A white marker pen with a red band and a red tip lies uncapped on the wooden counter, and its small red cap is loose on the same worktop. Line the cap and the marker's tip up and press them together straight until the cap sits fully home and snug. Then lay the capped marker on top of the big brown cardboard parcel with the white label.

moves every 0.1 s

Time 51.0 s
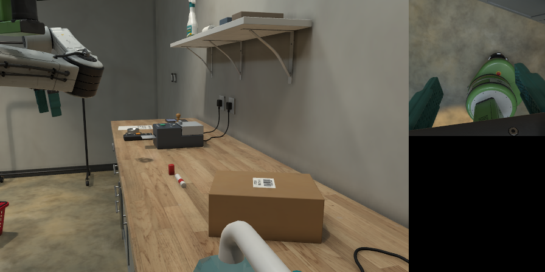C511 R374535531506599510570503429094e423502466

R500500500500500500460
R505501499501498500460
R512504498502496499460e512496491
R525509497503493499500e522494482
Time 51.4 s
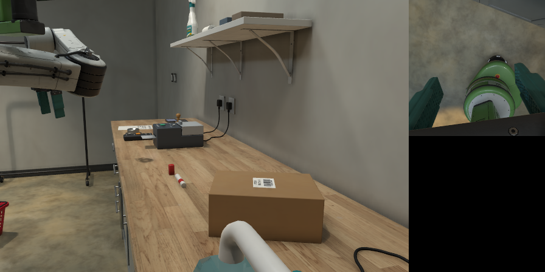C511 R378536530506599512573504432090e426502464

R539513496505488499500e531497471
R548517495507485499464e536497463
R551518494507485498500
R551518494507485498500
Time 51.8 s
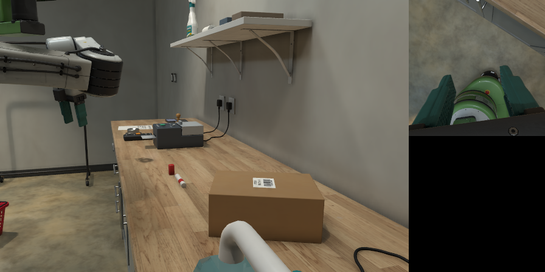C511 R398543528505597523586507450054e440501450

R551517494507484498500
R551518495507484498500
R550517495507485498500
R550518494507485498500
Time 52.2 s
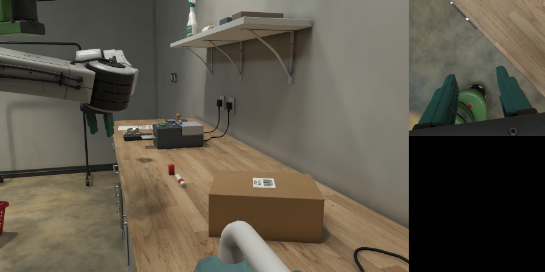C511 R420551526501594533595509472050e449507433

R550517494507485498500
R550517495507485498500
R550517495508484498500
R550518495508484498500
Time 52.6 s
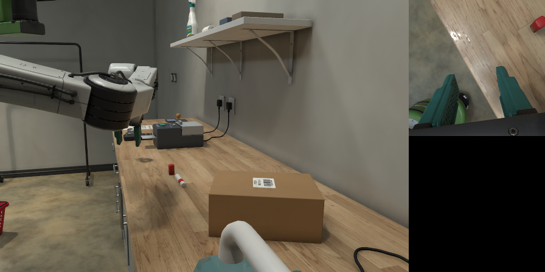C511 R442559524495590543600508495050e453515419

R550518495507485498500e498520480
R550517495507485497500
R550517494507484497500
R549517494507485498500
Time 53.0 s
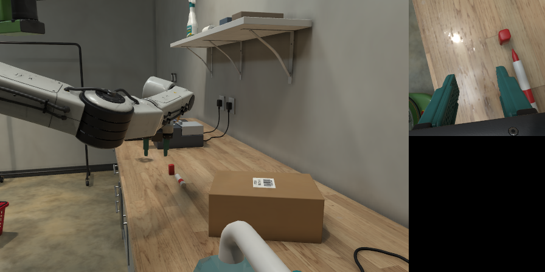C511 R460565522488586549599505516050e452522412

R547516495507485498500
R539514496506488498500
R527509498505492498500
R515505499503495499500
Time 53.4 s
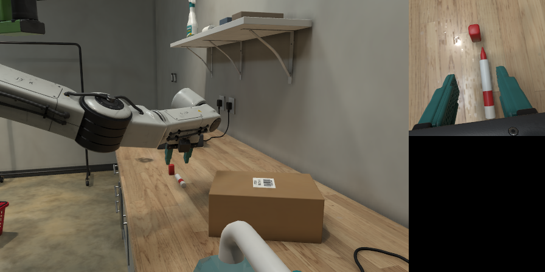C511 R478572520480582554594501534050e450524416

hold
hold
hold
hold
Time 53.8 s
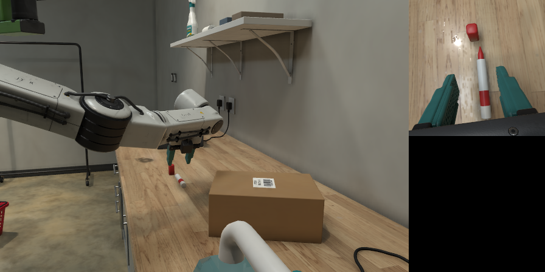C511 R478572520480582554594500535050e450524417

R501505499500502499500
R502512499500504499500
R502521501500504500500
R502526503500504500500
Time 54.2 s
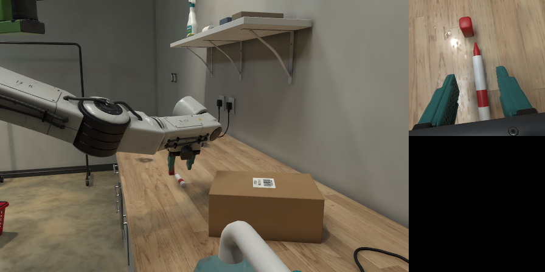C511 R479578521483582555595500530050e449526416

R500526505
R499521506
R499513505
R499508502
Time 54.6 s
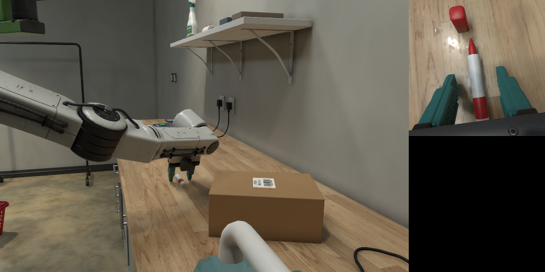C511 R479586523484582555596500529050e446530420

hold
hold
R500499501500501500460
R500499500500501500460
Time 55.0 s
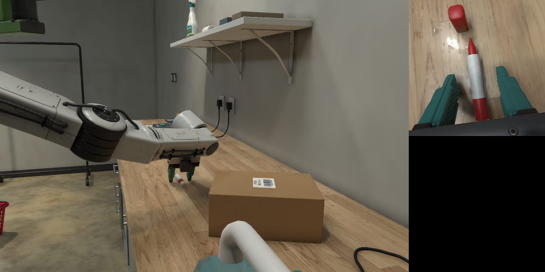C511 R479587523484582555596500528050e446530420

R500500500500500500460
R500500500
R499499500500500500460
R500499500500500500463
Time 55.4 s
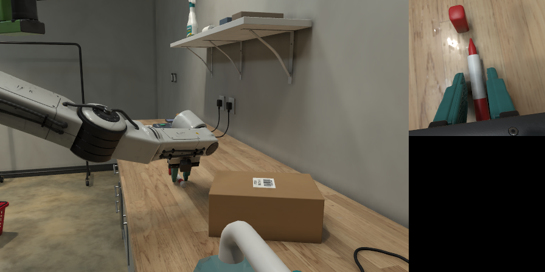C511 R479587523484582555596500528023e446530420

hold
hold
hold
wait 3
R498494496
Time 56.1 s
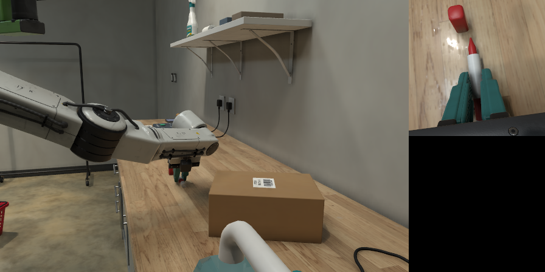C511 R479587523484582555596500528015e446530420

R496488491
R493483482
R490481473
R487485464
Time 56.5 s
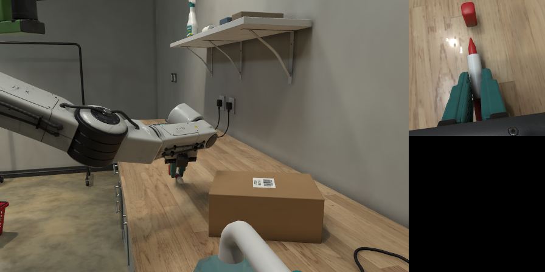C511 R477581517485582555596499528015e449530409

R484490459e500512454
R483496457
R484499458
R486503462
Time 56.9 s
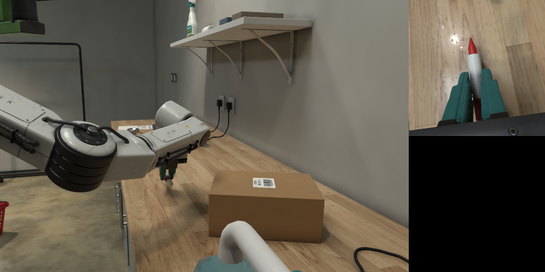C511 R471578500485582556596499528015e448535389

R487507469
R491507479
R495505488
R498503494
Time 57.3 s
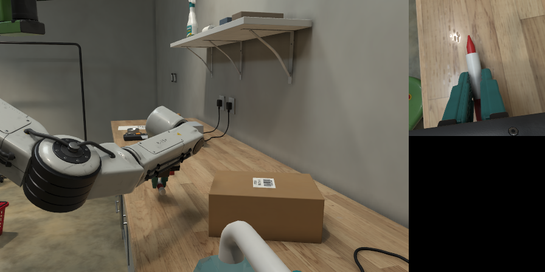C511 R466580488484582555596500528015e445539380

hold
hold
hold
R500503500
R500507499
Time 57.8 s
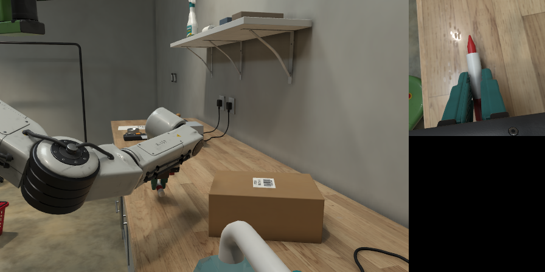C511 R466581488484582555596500528016e444539379

R500512499
R501513499
R500511500499500500500
R500506500
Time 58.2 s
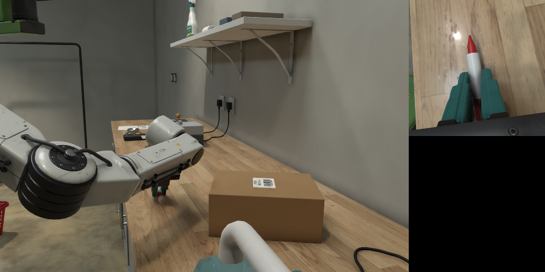C511 R467586487484582555596500528016e443541380

R500502500
hold
hold
R499500500500500500518
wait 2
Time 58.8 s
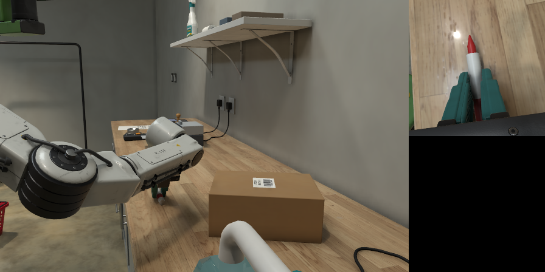C511 R466587487484582554596500528019e443541380

R500500500
hold
hold
R500499500500500500516
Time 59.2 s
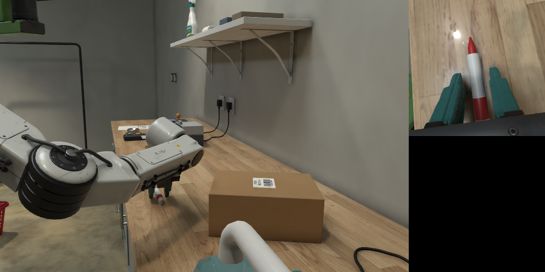C511 R467587487484582555596500528034e443541380

R500498500498500499500
R500496500495500498500
R500493500491500497500
R500490500487500496500
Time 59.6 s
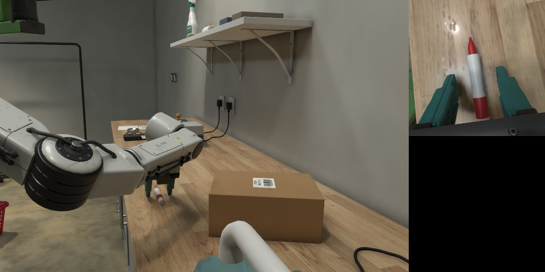C511 R467585487486586549596500528050e446537382

R499489501484500496500
R499490502483500495500
R499492504482500495500
R498493506482500495500
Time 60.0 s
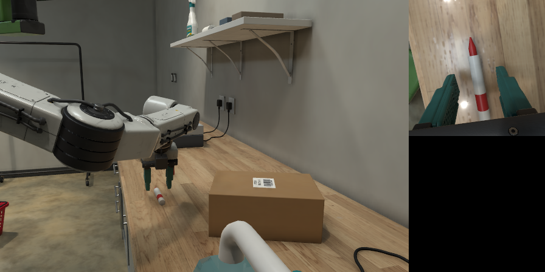C511 R466582488492596526596500528050e453524392

R497494508482500495500
R497495508483500495500
R498496508483500495500
R498496508482500495500
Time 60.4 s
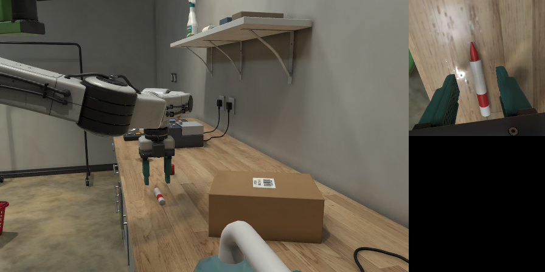C511 R465580492500600501596500528050e455514409

R497495508482500495500
R497495508483500495500
R498495508483500494500
R497496508482500494500
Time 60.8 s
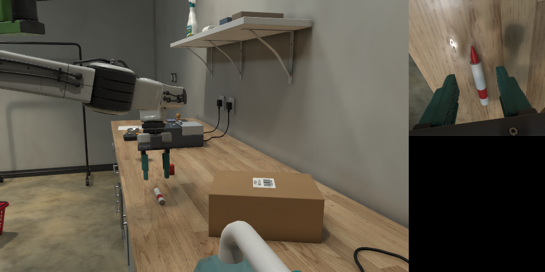C511 R464578495507597475596500528050e451508428

R497495508483500495500
R497496507485500496500
R499496506489500497500
R499498504492500497500
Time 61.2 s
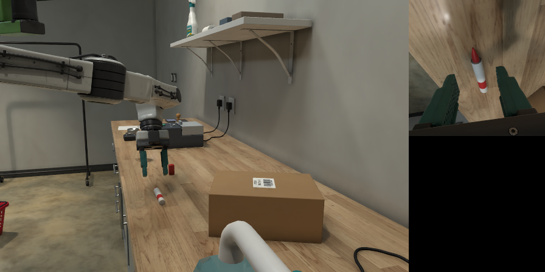C511 R463576498513588455596500528050e442505445

hold
hold
hold
R500503497500499500500
